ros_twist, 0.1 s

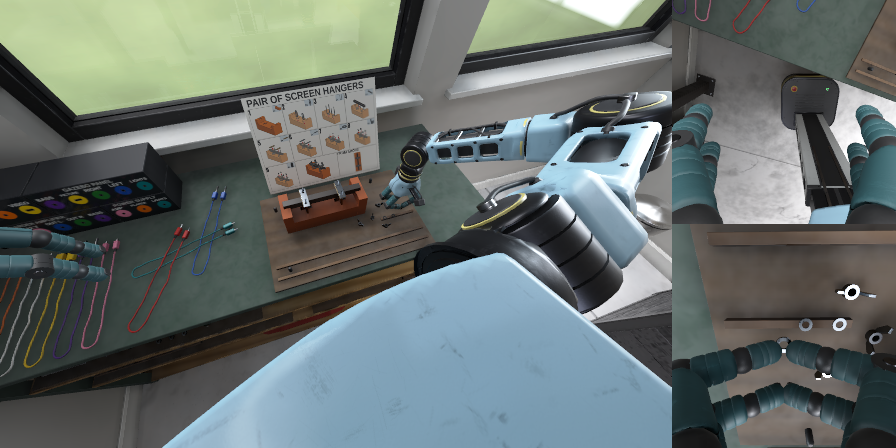R 341 -460 40, 0 0 -100, 32 95 0, 2, tips 19 -9 109, 19 9 109, -19 6 108, -19 -6 107. L 360 198 380, 0 0 -100, 0 -100 0, 112, tips 19 66 131, 19 -66 131, -19 -66 131, -19 66 131. Base. Head -36 58. Camera 108 -42 630, 42 -31 -85, -59 -81 0

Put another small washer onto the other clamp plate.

right_twist: {linear: {x: 0.101, y: 0.134, z: 0.166}, angular: {x: 0.00, y: 0.00, z: 0.00}}
right_gripper: {position: 0.000}
right_thumb: {thumb_x: 0.000, thumb_y: 0.000, thumb_z: 0.000}
right_index: {index_x: 0.000, index_y: 0.000, index_z: 0.000}
right_middle: {middle_x: 0.000, middle_y: 0.000, middle_z: 0.000}
right_ring: {ring_x: 0.000, ring_y: 0.000, ring_z: 0.000}
left_twist: {linear: {x: -0.001, y: 0.003, z: 0.000}, angular: {x: 0.00, y: 0.00, z: 0.00}}
left_gripper: {position: 0.112}
left_thumb: {thumb_x: 0.000, thumb_y: 0.000, thumb_z: 0.000}
left_index: {index_x: 0.000, index_y: 0.000, index_z: 0.000}
left_middle: {middle_x: 0.000, middle_y: 0.000, middle_z: 0.000}
left_ring: {ring_x: 0.000, ring_y: 0.000, ring_z: 0.000}
cmd_vel: {linear: {x: 0.000, y: 0.000}, angular: {z: 0.00}}
head: {pan: 0.00, tilt: 0.00}
